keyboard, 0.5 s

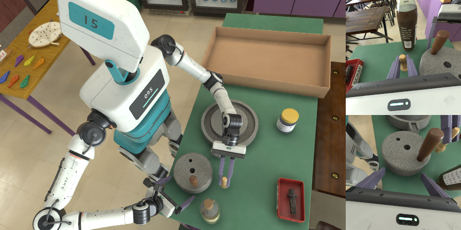R -155 1053 257, 44 74 50, 75 0 -66, 128. L 39 995 259, -22 58 -79, -96 0 27, 21. Base. Camera 1083, -15 84 52, 98 18 0

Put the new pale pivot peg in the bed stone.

L> d17 r45 w93 k5 e3 j2 x21
